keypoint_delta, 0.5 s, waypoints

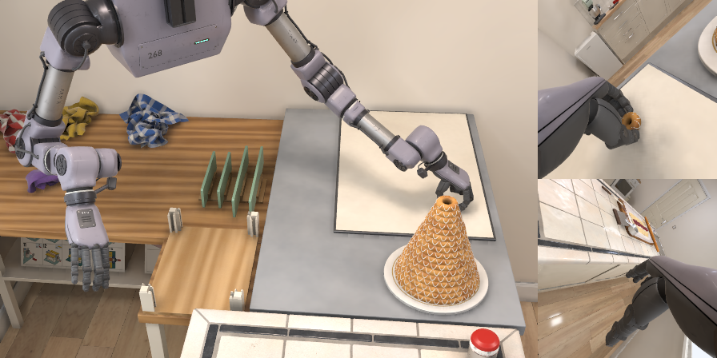R -406 1001 1070, -25 96 -16, 53 0 -85, 96, tips 15 -12 123, 26 105 124, 5 106 125, -16 106 122, -40 102 103. L 487 1230 1541, 0 100 1, -97 0 24, 31, tips 15 -22 124, 22 -68 125, 5 -69 125, -11 -40 62, -27 -38 56. Base. Camera 1253, -2 59 81, 100 3 0

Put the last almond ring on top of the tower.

R500500500t500500500i500500500m500500500r500500500 L500480498514500497485500504t501488498i499506498m500508498r500500497l500500498
